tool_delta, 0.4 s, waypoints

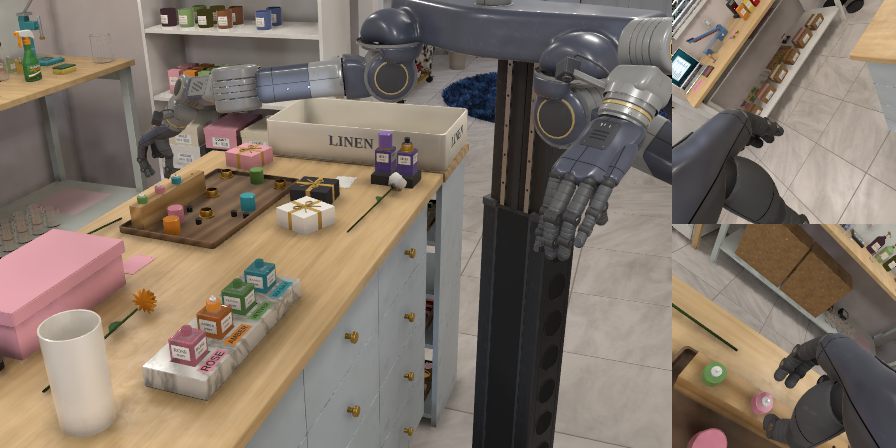R -458 618 1745, -1 100 1, -91 -1 41, 36, tips 15 22 124, 23 72 126, 6 73 126, -10 40 66, -21 39 59. L 277 386 833, 0 100 0, 77 0 64, 96, tips 15 12 123, 21 -106 124, 4 -106 125, -13 -107 122, -28 -104 102. Base. Camera 737, -1 40 91, 100 3 0

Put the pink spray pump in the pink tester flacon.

R500503506499500500500t500499500i500500500r500500500l501499499 L499499501500500500500
